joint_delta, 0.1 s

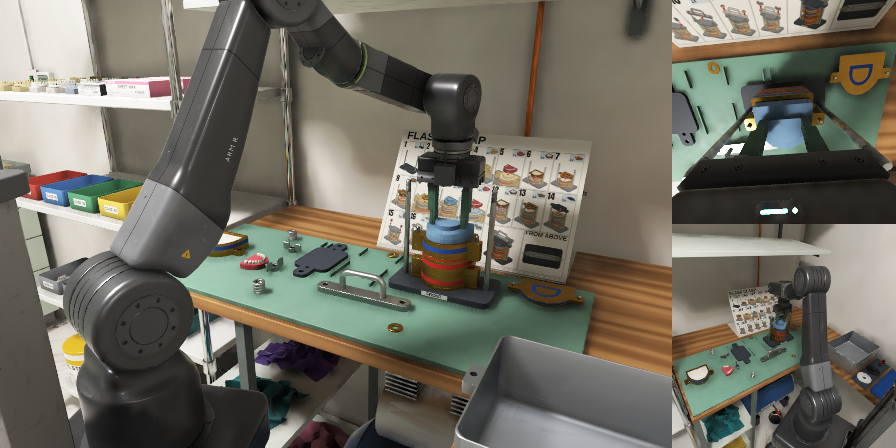R joints 35 39 68 0 70 -16, 491 -381 150, 4 -2 -100, -32 -95 0, 47. Torso joints 482. Base. Camera -401 -358 448, 92 20 -33, 20 -98 -2

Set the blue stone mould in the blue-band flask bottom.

R497513486495521504490
